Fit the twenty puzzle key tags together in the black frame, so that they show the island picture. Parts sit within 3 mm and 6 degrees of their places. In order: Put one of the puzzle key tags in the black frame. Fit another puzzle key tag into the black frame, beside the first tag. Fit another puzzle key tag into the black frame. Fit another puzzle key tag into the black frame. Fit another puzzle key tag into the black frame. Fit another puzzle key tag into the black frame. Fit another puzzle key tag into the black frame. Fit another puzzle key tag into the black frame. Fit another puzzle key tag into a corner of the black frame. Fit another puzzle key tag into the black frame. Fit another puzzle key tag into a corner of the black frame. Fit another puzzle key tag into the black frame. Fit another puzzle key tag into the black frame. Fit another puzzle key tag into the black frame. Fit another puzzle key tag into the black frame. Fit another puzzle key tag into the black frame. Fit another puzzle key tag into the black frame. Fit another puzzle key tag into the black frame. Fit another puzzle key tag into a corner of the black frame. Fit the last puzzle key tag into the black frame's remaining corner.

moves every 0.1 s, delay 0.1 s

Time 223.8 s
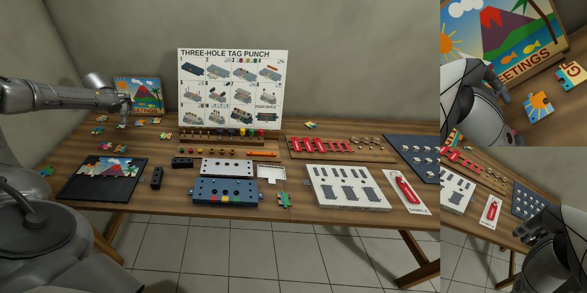C542 R645583271500600500534500594104t509490633i525612635m507613635r489613631e634515162 L400624436500600500505500400031t514482622i517417624m507453580r489456571e383542329 E528542

L510515514500499500500
L510519513
L505516507
L501511502
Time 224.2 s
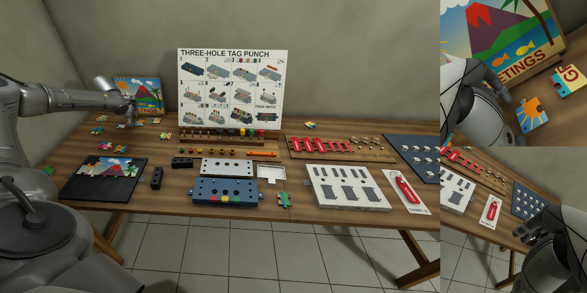C542 R645583271500600500534500594104t509490633i525612635m507613635r489613631e634515162 L403630440500600499506499400031t514482622i517417624m507453580r489456571e387547333 E528542

L500505499
hold
L501500499501500500500
hold
